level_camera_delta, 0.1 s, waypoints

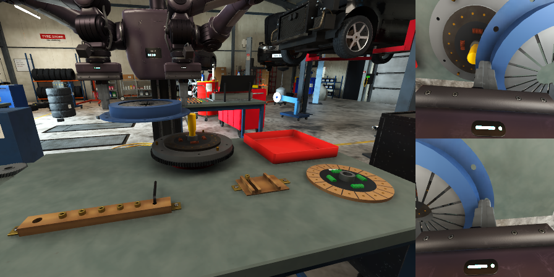R -311 79 614, 0 100 1, -98 0 -21, 0. L -79 79 667, 0 100 1, -97 0 -23, 0. Base. Camera 1135, 0 29 96, 100 1 0

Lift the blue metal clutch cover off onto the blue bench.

R514491504500499494500 L488491499498501506500 B500425500
